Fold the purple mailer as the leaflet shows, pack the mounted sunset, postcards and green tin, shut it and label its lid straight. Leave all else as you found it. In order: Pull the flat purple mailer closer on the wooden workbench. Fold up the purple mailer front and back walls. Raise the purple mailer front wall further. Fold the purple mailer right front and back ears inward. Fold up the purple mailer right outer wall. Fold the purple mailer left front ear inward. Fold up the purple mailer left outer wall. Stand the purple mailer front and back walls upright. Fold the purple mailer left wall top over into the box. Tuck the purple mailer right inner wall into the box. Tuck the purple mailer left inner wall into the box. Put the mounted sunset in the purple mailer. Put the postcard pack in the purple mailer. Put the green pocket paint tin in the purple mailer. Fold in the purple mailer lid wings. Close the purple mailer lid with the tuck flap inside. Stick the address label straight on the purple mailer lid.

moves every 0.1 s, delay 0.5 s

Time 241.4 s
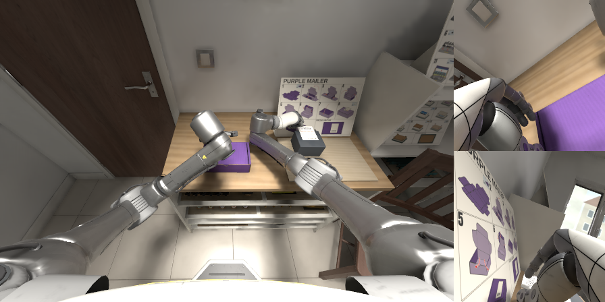C550 R590636410562573529576435498010t515532635i517569636m507547580r489544572e571608314 L482626367491600502518504402035t514475634i525424635m506423635r489423631e430624299 E500550

R510500497
R511499498501501500500
R511498499t501502500i500498500
R506497499500500500500
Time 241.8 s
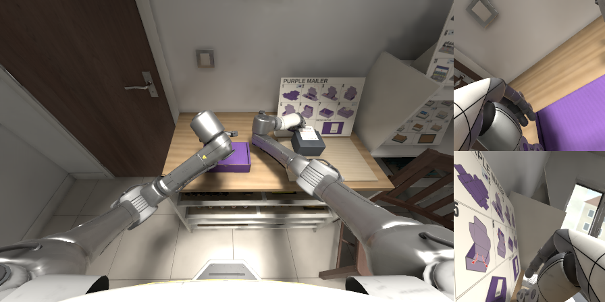C550 R593639409562573529576436498010t515532635i517569636m507547580r489544572e572609313 L482626367491600502518504402035t514475634i525424635m506423635r489423631e430624299 E500550

R501497498t501503500
R498497498t500503499i500497499
R497497498t501510497i501490497m500500498r500500498
R497497498t502522492i503478492m500500497r500500497
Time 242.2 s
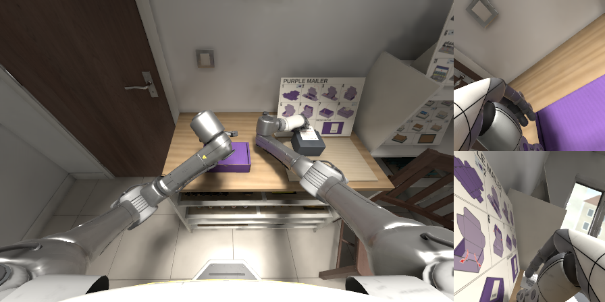C550 R598640409562573529576436497011t515531635i517570636m507547580r489544572e575610312 L482626367491600502518504402035t514475634i525424635m506423635r489423631e430624299 E500550

R497497498t503529488i505472487m500500496r500500497
R498497499t503528486i505474486m500500496r500500497
R497497499t503531483i506470482r500500497
R496496498t504532482i507469480m500500497r500500497
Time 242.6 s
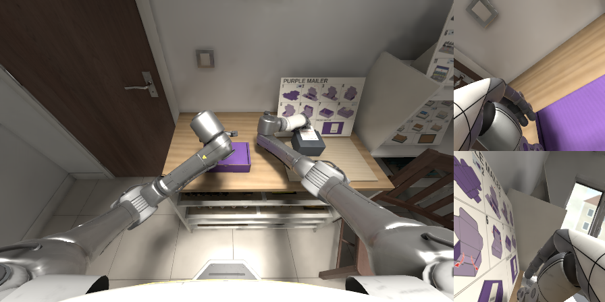C550 R599639409562573529576436497005t516535634i517566635m507547580r489544572e576610312 L482626367491600502518504402035t514475634i525424635m506423635r489423631e430624299 E500550

R495496498t504532481i507467479m500500497r500500497
Rt503532482i507466479m500500497r500501497
Rt503532482m500500497r500501497
Rt504532482m500500497r500501497
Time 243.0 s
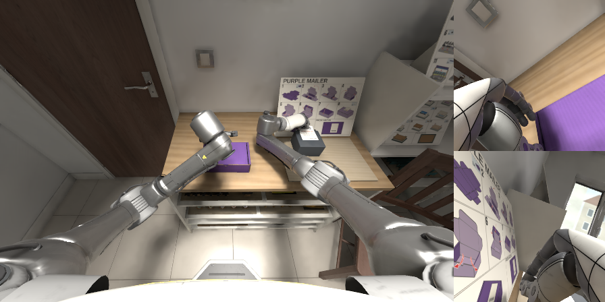C550 R598638409562573529576436497000t518546631i519557633m507547575r489544568e575610312 L482626367491600502518504402035t514475634i525424635m506423635r489423631e430624299 E500550

Rt504533481m500500497
R500498499t504533481m500501497r500501498
R500493497t504533481
R500487495t504533481m500501499r500502499
